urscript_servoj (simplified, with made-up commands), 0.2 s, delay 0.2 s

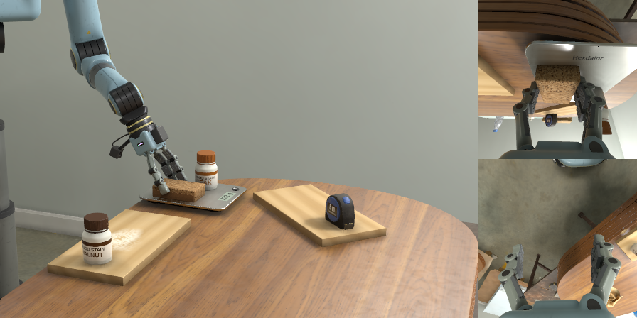R joints 29 0 86 0 -115 0, 515 -241 400, 0 0 -100, 0 100 0, 104. L joints -14 10 99 -14 -65 51, 368 377 220, 37 35 -86, -68 73 0, 60. Torso joints 706. Camera 2042 -255 828, -86 42 -29, 43 90 1
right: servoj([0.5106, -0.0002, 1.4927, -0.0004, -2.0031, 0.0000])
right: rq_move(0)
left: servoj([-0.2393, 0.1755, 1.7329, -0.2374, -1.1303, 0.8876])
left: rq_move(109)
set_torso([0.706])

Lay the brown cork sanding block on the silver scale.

left: servoj([-0.2400, 0.1750, 1.7328, -0.2382, -1.1295, 0.8878])
left: rq_move(66)
